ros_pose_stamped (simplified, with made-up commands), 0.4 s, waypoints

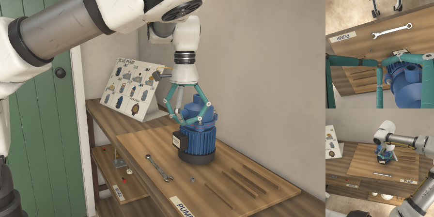R 533 -121 154, -1 -5 -100, 67 74 -4, 9, tips 0 -12 166, 9 5 167, -9 5 167. Camera 176 -742 460, 40 86 -31, 91 -42 1
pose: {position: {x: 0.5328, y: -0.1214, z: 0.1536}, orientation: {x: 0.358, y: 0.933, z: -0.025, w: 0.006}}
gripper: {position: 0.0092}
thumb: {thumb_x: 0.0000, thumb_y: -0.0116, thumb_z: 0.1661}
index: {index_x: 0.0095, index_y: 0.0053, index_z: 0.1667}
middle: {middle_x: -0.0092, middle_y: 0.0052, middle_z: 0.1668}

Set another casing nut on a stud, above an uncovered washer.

pose: {position: {x: 0.5735, y: -0.0396, z: 0.2306}, orientation: {x: 0.276, y: 0.959, z: -0.064, w: 0.005}}
gripper: {position: 0.0000}
thumb: {thumb_x: 0.0000, thumb_y: -0.0086, thumb_z: 0.1650}
index: {index_x: 0.0059, index_y: 0.0033, index_z: 0.1648}
middle: {middle_x: -0.0048, middle_y: 0.0025, middle_z: 0.1643}
